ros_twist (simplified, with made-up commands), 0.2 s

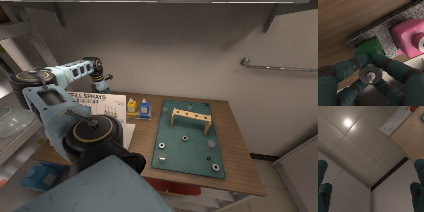R 536 -189 354, 0 0 -100, 0 100 0, 112, tips 19 -66 131, 19 66 131, -19 66 131, -19 -66 131. L 164 736 126, 0 0 -100, 36 -93 0, 2, tips 19 8 130, 19 -11 130, -19 -11 130, -19 10 130. Base. Head 55 43. Camera 100 69 607, 42 60 -68, 82 -58 0

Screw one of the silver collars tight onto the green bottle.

right_twist: {linear: {x: 0.000, y: 0.000, z: 0.000}, angular: {x: 0.00, y: 0.00, z: 0.00}}
right_gripper: {position: 0.112}
right_thumb: {thumb_x: 0.000, thumb_y: 0.000, thumb_z: 0.000}
right_index: {index_x: 0.000, index_y: 0.000, index_z: 0.000}
right_middle: {middle_x: 0.000, middle_y: 0.000, middle_z: 0.000}
right_ring: {ring_x: 0.000, ring_y: 0.000, ring_z: 0.000}
left_twist: {linear: {x: -0.002, y: 0.002, z: -0.001}, angular: {x: -0.01, y: 0.00, z: -1.97}}
left_gripper: {position: 0.000}
left_thumb: {thumb_x: 0.000, thumb_y: 0.000, thumb_z: 0.000}
left_index: {index_x: 0.000, index_y: 0.000, index_z: 0.000}
left_middle: {middle_x: 0.000, middle_y: 0.000, middle_z: 0.000}
left_ring: {ring_x: 0.000, ring_y: 0.000, ring_z: 0.000}
cmd_vel: {linear: {x: 0.000, y: 0.000}, angular: {z: 0.00}}
head: {pan: 0.00, tilt: 0.00}
